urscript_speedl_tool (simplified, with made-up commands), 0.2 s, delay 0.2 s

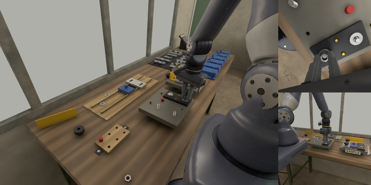R 218 354 526, 0 100 0, -66 0 75, 16. Base. Camera 438, 1 54 84, 100 -2 0

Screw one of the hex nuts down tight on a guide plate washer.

speedl(in_tool([0.000, 0.000, 0.000, 0.01, 0.00, 2.16]), a=5)
rq_move(255)
set_base([0.000, 0.000, 0.00])
